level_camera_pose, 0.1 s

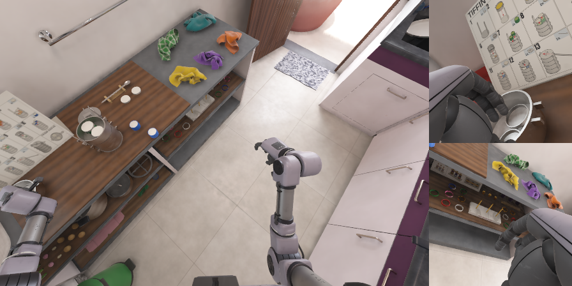R 212 681 210, -1 100 2, -46 -2 89, 39, tips 15 10 124, 24 84 126, 5 43 74, -11 40 66, -27 37 59. L -834 758 60, -31 95 6, 93 32 -17, 32, tips 15 -23 124, 23 -71 125, 5 -71 125, -13 -71 122, -33 -71 109. Base. Camera 856, 0 93 36, 100 0 0
R553670303499600502454498589039t500500500i500500500m500500500r500500500l500500500 L292690265469595506593532483032t500500500i500500500m500500500r500500500l500500500 B500500500

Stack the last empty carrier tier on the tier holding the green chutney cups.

Rm500500499 L290690264468595506593532484032m500501500l500499500
